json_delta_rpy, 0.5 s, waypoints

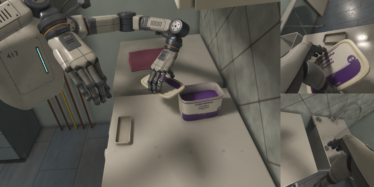R 441 38 376, 0 0 -100, 100 0 0, 96, tips 15 -12 123, 21 106 124, 4 106 125, -13 107 122, -28 104 102. L 352 385 152, 4 2 -100, 9 100 2, 96, tips 14 16 122, 21 -108 123, 4 -109 123, -12 -109 121, -28 -103 103. Camera 876 -173 690, -61 51 -61, 70 71 -11

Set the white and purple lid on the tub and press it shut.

{"right": {"position": {"x": 0.0, "y": -0.1, "z": -0.1}}, "left": {"position": {"x": 47.1, "y": 27.6, "z": -0.1}, "rotation": {"roll": 0.0, "pitch": -0.3, "yaw": 20.9}, "grip": 0.99, "thumb": {"thumb_x": 2.0, "thumb_y": -7.1, "thumb_z": 2.0}, "index": {"index_x": -0.2, "index_y": 2.7, "index_z": 0.9}, "middle": {"middle_x": 0.0, "middle_y": -0.6, "middle_z": 0.1}, "ring": {"ring_x": 0.0, "ring_y": 1.0, "ring_z": 0.0}, "little": {"little_x": 0.1, "little_y": -0.7, "little_z": -0.4}}}
